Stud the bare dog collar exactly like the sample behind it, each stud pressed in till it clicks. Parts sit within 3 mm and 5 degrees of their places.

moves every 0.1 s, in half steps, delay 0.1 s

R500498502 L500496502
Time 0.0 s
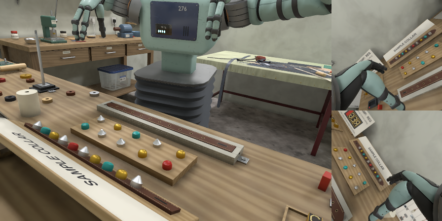C523 R452516412500600500465500406081t513490603i518589604m503590605e394472470 L529509387500600500535500594080t513510603i520411604m505411605e610482407

hold
Li501500500
Lm501500500
Li502500500m502500500
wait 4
R499496504 L498500502i500501500
R489494506 L494506499500504500500t500494501i500509501m500506500
R476492511 L486516492500508500500t500489501i500514501m500512500
R459488518 L475530485500508500500t500488501i500514501m500512500
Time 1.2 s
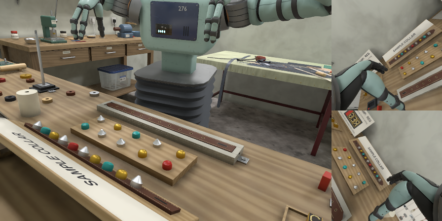C523 R449515413500600500465500406081t513490603i518589604m503590605e392472473 L527511386500600501538500593074t513505604i520420605m505416605e609484406

R443484523 L465544478498508500500t500488500i500512500m500512500
R428480528 L457556470498508500500t500489500i500511500m500512500
R419478532 L452566464500508500500t500488500i500505500m500512500
R415476535 L448570465498508500500t500495500i500505500m500505500
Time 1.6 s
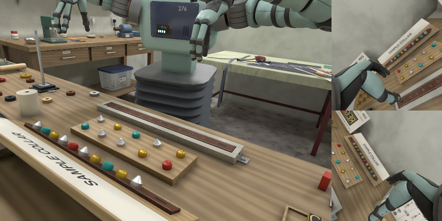C523 R434512419500600500465500406081t513490603i518589604m503590605e385471490 L518524379500600501543499590046t513491605i520433606m505432605e602495401

R415476535 L448570465498508500500t500496500m500504500
R427478531 L450572465498510500500t500501500i500501500m500501500
R439482524 L452574464498510500500t501488499i500506499m500507499
R456488517 L457578468498508500500t500499500i500501500m500501500e460570502
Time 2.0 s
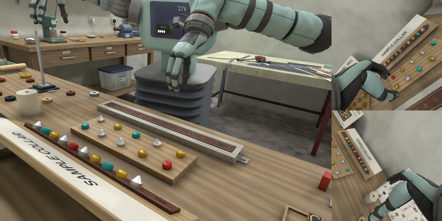C523 R418508425500600500465500406081t513490603i518589604m503590605e384470509 L507540371501600501550499587037t513486605i520436605m505436605e592509399

R474490511 L464580472498508502500t500491499i500504499m500505499
R489494506 L473574479498508502500t499503500i500498500m500498500
L480562483498508500500i500498500
L488544490498508500500
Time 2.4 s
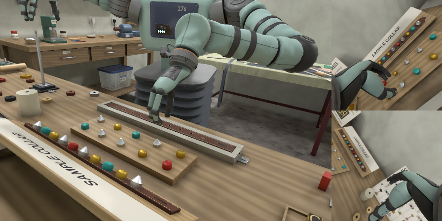C523 R414507426500600500465500406081t513490603i518589604m503590605e384469513 L500556366501600500555499584034t513483604i520437605m505437605e586521400

L493528497498508502500t500502500
L498512498
L500502500500502500500
R502496502 L502496502
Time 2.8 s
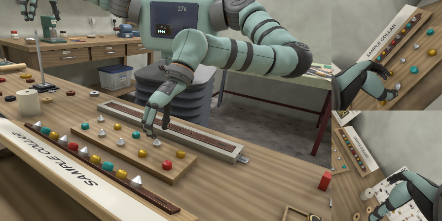C523 R414507427500600500465500406081t513490603i518589604m503590605e384469513 L499561365500600500558500581036t512485604i520436605m505436605e585523401

hold
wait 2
R503496504 L502496502
R503494504 L503494504
hold
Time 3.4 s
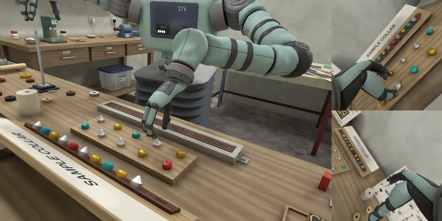C523 R414507427500600500465500406081t513490603i518589604m503590605e384469513 L499560365500600500558500581036t512485604i520436605m505436605e586523401

hold
hold
L500516500
L498534500
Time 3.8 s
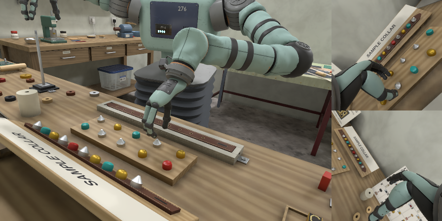C523 R414507427500600500465500406081t513490603i518589604m503590605e384469513 L499562365500600500558500581036t512485604i520436605m505436605e585524401

L500534502
L502524502
L502516502
L500510502
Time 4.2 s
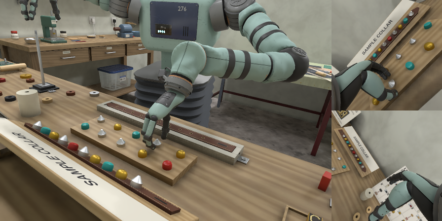C523 R414507427500600500465500406081t513490603i518589604m503590605e384469513 L499568365500600500558500581036t512485604i520436605m505436605e585527403

L500504502
hold
hold
L502486500i500499500
L502476498
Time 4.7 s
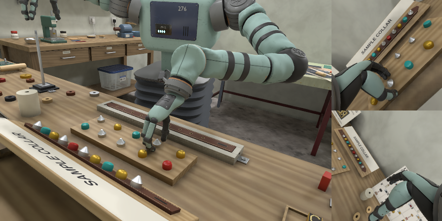C523 R414507427500600500465500406081t513490603i518589604m503590605e384469513 L499569365500600500558500581036t512485604i520436605m505436605e585527403

L500480498
L502490502
hold
L502496502
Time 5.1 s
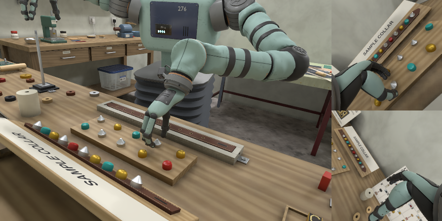C523 R414507427500600500465500406081t513490603i518589604m503590605e384469513 L499566365500600500558500581037t513485604i520436605m505436605e585526402

Lt500497500i500502500m500502500
L503500504t500495500i500504500m500504500
L503504506i500504500m500504500
L503510506t500496500i500504500m500504500
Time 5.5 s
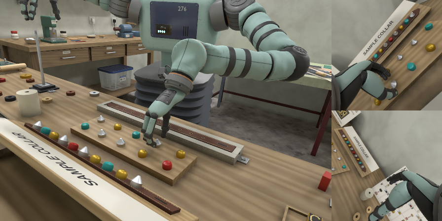C523 R414507427500600500465500406081t513490603i518589604m503590605e384469513 L499566365500600500558500581030t513482604i520439605m505439605e585526403

L503512504t500496500i500504500m500504500
L502508502i500504500m500504500
L500504502t500496500i500504500m500504500
Lt500496500i500504500m500504500
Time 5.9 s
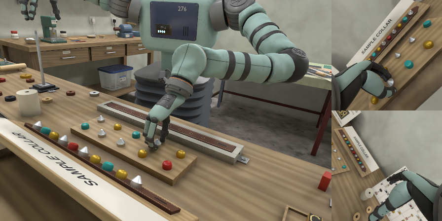C523 R414507427500600500465500406081t513490603i518589604m503590605e384469513 L499569365500600500558500581022t512478604i520444605m505444605e585527403

Lt500496500i500504500m500504500
Lt500495500i500504500m500504500
Lt500495500i500505500m500504500
L502500500t500494500i500499500m500499500
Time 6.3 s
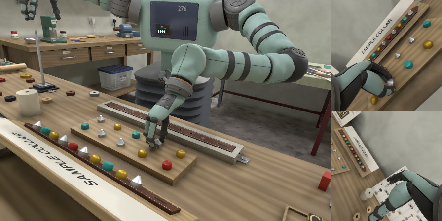C523 R414507427500600500465500406081t513490603i518589604m503590605e384469513 L499569365500600500558500581016t512476605i520447606m505447605e585527403

L502498500t501496499i500501500m500501500
L502484502t501492497i499503498m500503498
L504468501t501488496i499507498m500507497
L520456506i499507498
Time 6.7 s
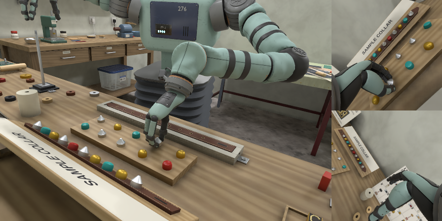C523 R414507427500600500465500406081t513490603i518589604m503590605e384469513 L499566365500600500558500581014t513474604i520447605m505448605e585526402

L540452517
L570470527
L594490533
L596500532
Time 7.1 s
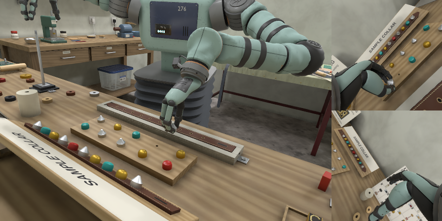C523 R414507427500600500465500406081t513490603i518589604m503590605e384469513 L513560370500600499558500581013t513474604i520448605m505448605e600521406

L585502530
L561502523
R500498502 L538500515
L518500507
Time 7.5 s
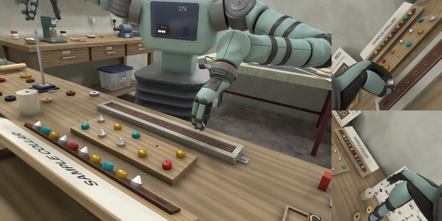C523 R414507427500600500465500406081t513490603i518589604m503590605e384469513 L527560375500600500558500581013t513474604i520448605m505448605e613517413

hold
L502496502
hold
L500498502
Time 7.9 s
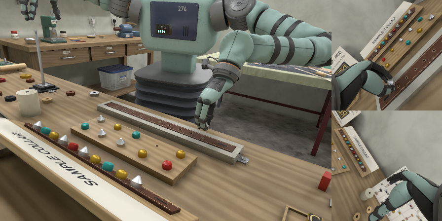C523 R414507427500600500465500406081t513490603i518589604m503590605e384469513 L528560375500600500558500581013t513474604i520448605m505448605e614516413

L500510502
L502522502
L502522502
L501516504
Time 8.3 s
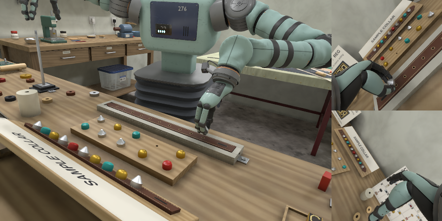C523 R414507427500600500465500406081t513490603i518589604m503590605e384469513 L528564375500600500558500582013t513474604i520448605m505448605e613518414

L501510504
L500506502t501489497
L500506502t501498499i500500501m500501500
Lt501499500
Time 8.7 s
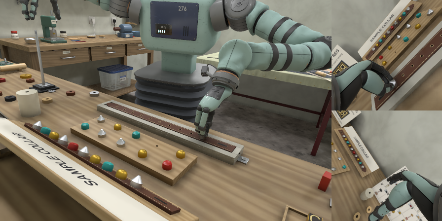C523 R414507427500600500465500406081t513490603i518589604m503590605e384469513 L528565375500600500558500581005t512469603i520451605m505451603e613519414

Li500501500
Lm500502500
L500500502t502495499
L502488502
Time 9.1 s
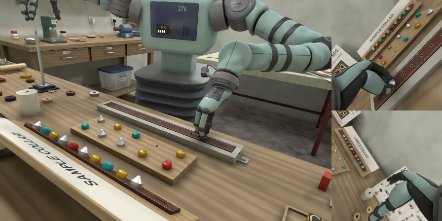C523 R414507427500600500465500406081t513490603i518589604m503590605e384469513 L528566375500600500558500581010t512472604i520449605m505450605e613520414

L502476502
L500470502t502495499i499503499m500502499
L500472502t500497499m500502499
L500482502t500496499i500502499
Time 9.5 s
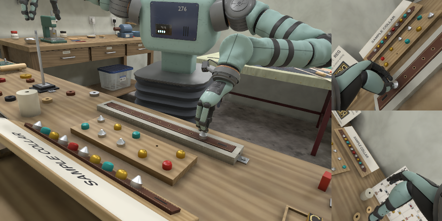C523 R414507427500600500465500406081t513490603i518589604m503590605e384469513 L528561375500600500558500581001t514466603i519452604m505452604e614516413

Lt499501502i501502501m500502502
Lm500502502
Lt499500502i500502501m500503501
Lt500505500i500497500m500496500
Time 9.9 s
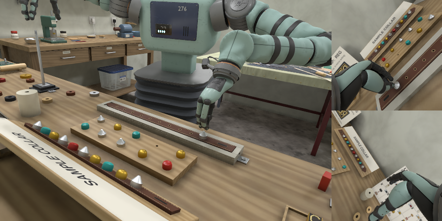C523 R414507427500600500465500406081t513490603i518589604m503590605e384469513 L528560375500600500558500581000t513467605i520454605m505454605e614516413

L497498496t500511500i500490500m500490500
L492498489t500516500i500485500m500484500
L484498481t500515500i500485500m500486500
L479498474t500510500
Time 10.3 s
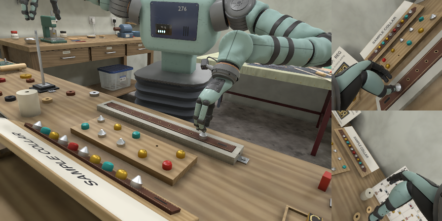C523 R414507427500600500465500406081t513490603i518589604m503590605e384469513 L526560372500600500558500582027t513480605i520441605m505440605e611517412

L471498465
L465500458m500498500
L463498456
L465498456
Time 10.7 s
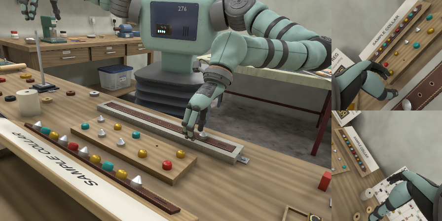C523 R414507427500600500465500406081t513490603i518589604m503590605e384469513 L518561363500600501558499581036t513485605i520436605m505436605e602519407

L470498463
L476498472
L484498481
L491496487
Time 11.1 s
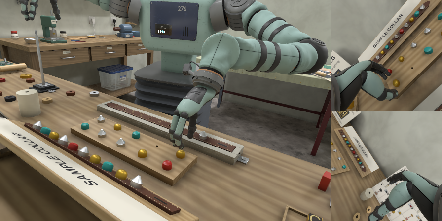C523 R414507427500600500465500406081t513490603i518589604m503590605e384469513 L513561356500600500558499581037t513485605i520436605m505436605e595521404

hold
hold
hold
L500514500t500494500i500505500m500505500
L498530500
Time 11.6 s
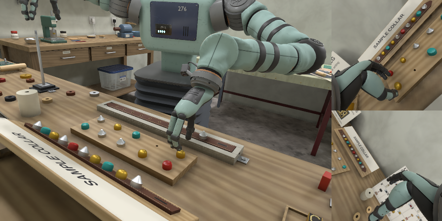C523 R414507427500600500465500406081t513490603i518589604m503590605e384469513 L512561355500600500558500581036t513485605i520436605m505436605e594521404

L500532500t500494500i500505500m500505500
L500524502t500495500i500505500m500505500
L500514502t500495500i500505500m500505500
L500506502t500495500i500505500m500505500
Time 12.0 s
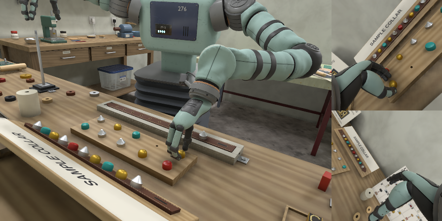C523 R414507427500600500465500406081t513490603i518589604m503590605e384469513 L512568355500600500558500581022t513478605i520443605m505443605e594524405

Lt500500499i500505500m500505500
Li500505500m500505500
L502500500t500501500i500505500m500505500
Li500506500m500505500
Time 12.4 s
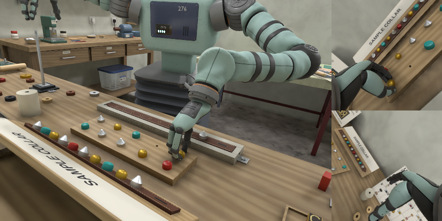C523 R414507427500600500465500406081t513490603i518589604m503590605e384469513 L512569355500600500558500581017t513478604i520448606m505448605e593525405

Li500506500m500500499
L503498504i500507500m500499500
L503486504t501493499i499502499m500503499
L503472504t501488497i499504497m500506498
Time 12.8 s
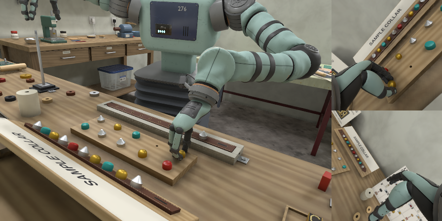C523 R414507427500600500465500406081t513490603i518589604m503590605e384469513 L512568355500600500558500581015t512479605i521453607m506449605e594524405

L507456515
L510452533i499503498
L522468561
L531488584t501489497i499504499m499506498
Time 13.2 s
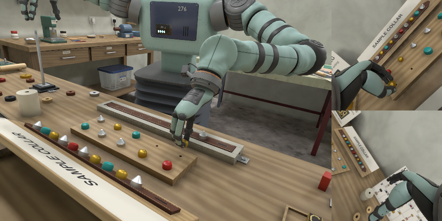C523 R414507427500600500465500406081t513490603i518589604m503590605e384469513 L513560360500600500558500581012t513476604i520453605m506451605e599520405

L531500586t501488497i499505499
L527502574i499506498m499507497
L519502555
L511500535
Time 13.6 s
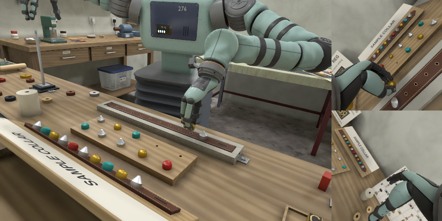C523 R414507427500600500465500406081t513490603i518589604m503590605e384469513 L520560377500600499558501582011t513476604i520453605m505451605e607520410

L505498517
hold
hold
hold
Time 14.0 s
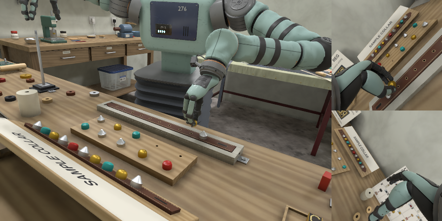C523 R414507427500600500465500406081t513490603i518589604m503590605e384469513 L520560380500600500558500581011t513476604i521453605m505451605e608520410

L501510504
L501520504
L503520504
L502514502
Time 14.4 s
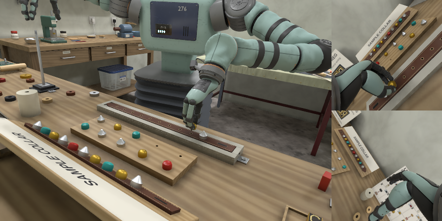C523 R414507427500600500465500406081t513490603i518589604m503590605e384469513 L521564380500600500558500581011t513476604i521453605m505451605e608522411

L500510502
L500508502
hold
hold
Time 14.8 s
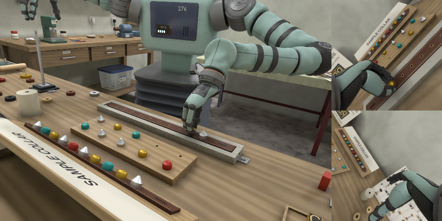C523 R414507427500600500465500406081t513490603i518589604m503590605e384469513 L520566380500600500558500581011t513475604i521453605m505451605e608523412

hold
L502502502t500492498i498504499m500505498
L502504502t500497499i499501499m500502499
L503504504t500501500i500500499m500499500
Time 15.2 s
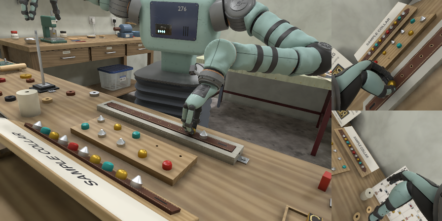C523 R414507427500600500465500406081t513490603i518589604m503590605e384469513 L520566380500600500558500581012t513475604i520451606m505450606e608523412

Lt500502500i500499500m500499500
L502502502t500503500i500499500m500499500
Lt500503500i500499500m500499500
Lt500505500i500494499m500493499
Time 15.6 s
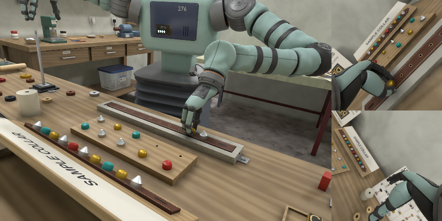C523 R414507427500600500465500406081t513490603i518589604m503590605e384469513 L521567380500600500558500581017t513478604i521449606m505448606e608524412

Lt500510500i501485499m500486499
L500488502t500508500i499485499m500489499
L498478500t500504500i499492500m500494500
L487468498
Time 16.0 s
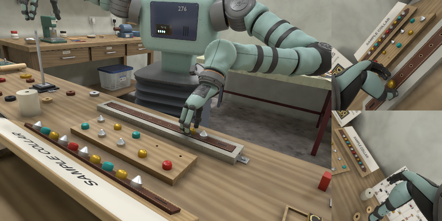C523 R414507427500600500465500406081t513490603i518589604m503590605e384469513 L520565380500600500558500582038t513486604i520435605m505436605e608523412

L471464498
L444476493
L420490487
L408498487
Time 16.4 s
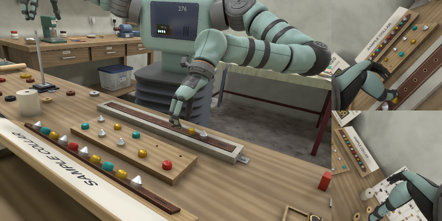C523 R414507427500600500465500406081t513490603i518589604m503590605e384469513 L509561378500600500558500581038t513486604i520436605m505436605e596524405

L406500488
L414498488
L429498491
L452498493
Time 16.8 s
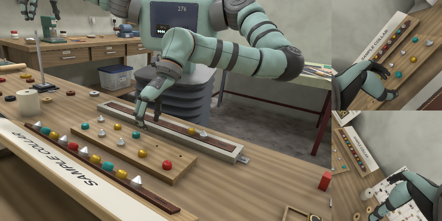C523 R414507427500600500465500406081t513490603i518589604m503590605e384469513 L490561375501600501558499581038t513486604i520436605m505436605e578526401

L471498496
L487498498
hold
hold
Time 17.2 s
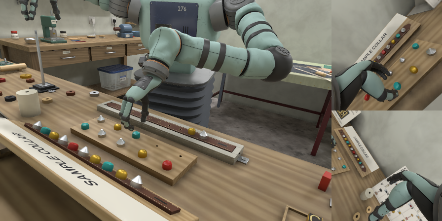C523 R414507427500600500465500406081t513490603i518589604m503590605e384469513 L486561375500600500558500581038t513486604i520436605m505436605e573527401

hold
L502514500t500495500i500504500m500505500
L502528500
L502530500t500495500i500504500m500505500
L502526502t500496500i500504500m500505500
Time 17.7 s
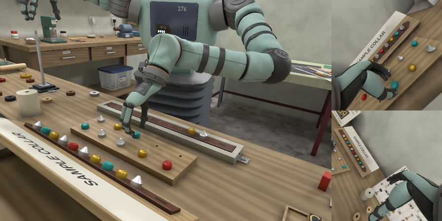C523 R414507427500600500465500406081t513490603i518589604m503590605e384469513 L486566374500600500558500581029t513482604i520439605m505440605e573529402

L502516502t500496500i500504500m500505500
Li500504500m500505500
L502500502t500496500i500504500m500505500
L502500500t500496500i500504500m500505500
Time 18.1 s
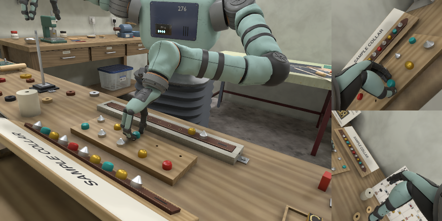C523 R414507427500600500465500406081t513490603i518589604m503590605e384469513 L486569374500600500558500581021t513479604i520444605m505446605e573530403

Lt500496500i500504500m500505500
Lt500495500i500504500m500505500
Lt500494500i500504500m500505500
L502498500t500499500i500504501m500499500
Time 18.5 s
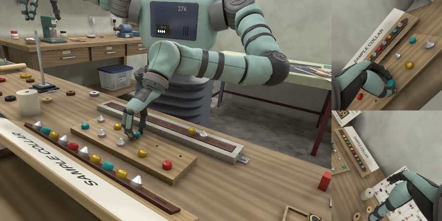C523 R414507427500600500465500406081t513490603i518589604m503590605e384469513 L486568374500600500558500581015t513478605i520449605m505451606e573530402

L502486502i500504500
L505468503t500494499i500501500m500503499
L520454508t500488497i499502498m500506498
L542452516t501488497
